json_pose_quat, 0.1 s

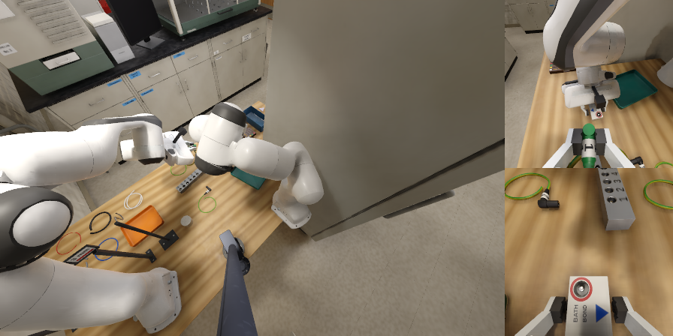R 467 -176 18, -17 69 -71, 97 25 0, 51. L 488 -65 231, 2 -86 -52, -100 -2 0, 13. Camera -104 -36 897, 42 -27 -86, -54 -84 0
{"right": {"position": [0.467, -0.176, 0.018], "rotation": [0.301, -0.565, -0.731, -0.236], "gripper": 0.051}, "left": {"position": [0.488, -0.065, 0.231], "rotation": [0.344, 0.623, -0.609, 0.351], "gripper": 0.013}}

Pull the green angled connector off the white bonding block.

{"right": {"gripper": 0.062}, "left": {"gripper": 0.000}}
